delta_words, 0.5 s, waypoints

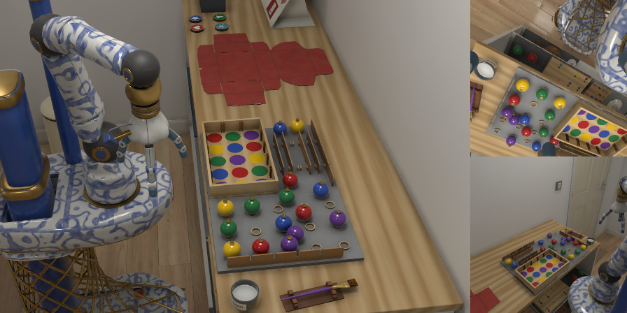R -185 862 1034, 0 100 0, -12 0 99, 142, tips 0 -82 147, 71 41 147, -71 41 147. Base. Camera 1191, 0 63 78, 100 0 0

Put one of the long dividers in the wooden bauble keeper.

R right 40 away 40 tipaway 1 cw 8 tipright 2 close 21t500514500i487493500m513493500 B499500500
